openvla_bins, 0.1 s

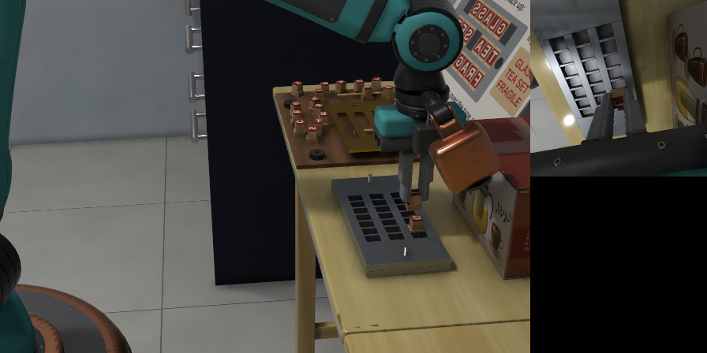R 204 20 1123, 2 89 46, 99 -7 9, 14. Camera 606, -2 -89 -46

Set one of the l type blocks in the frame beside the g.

128 128 129 128 128 128 0
